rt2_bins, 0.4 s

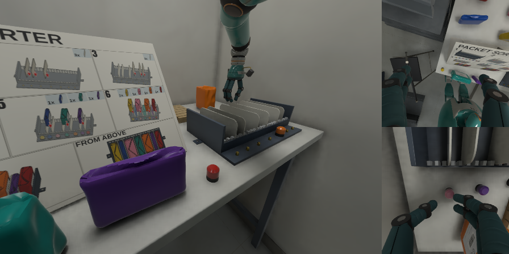R 471 -655 74, 1 0 -100, 18 98 0, 30, tips 0 -24 145, 12 23 146, -12 23 147. L 507 169 357, 0 0 -100, 0 -100 0, 126, tips 0 75 145, 12 -74 147, -12 -74 147. Base. Head -45 24. Camera 170 -65 200, 65 -64 -41, -71 -71 0

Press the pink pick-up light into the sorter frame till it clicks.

0 128 132 113 128 129 129 195 128 128 128 128 128 128 128 128 128 128 128 128 128 128 128 0 128 128 128 128 128 128 128 128 128 128 128 128 128 128
